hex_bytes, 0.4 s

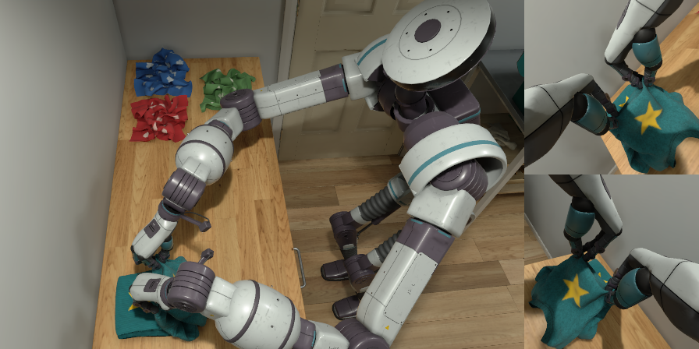R -226 1062 515, 0 100 1, -82 1 -58, 0, tips 22 46 154, 30 66 156, 6 66 155. L -207 1058 397, 0 100 0, 97 0 -25, 0, tips 22 -46 154, 32 -65 155, 5 -60 154. Base. Camera 2019, 4 79 61, 100 -5 0

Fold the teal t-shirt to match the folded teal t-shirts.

7918F787F7C47ED801FFF80080080080080080080080080078870988183F7FA802FFF800800800800800800800800800800800800
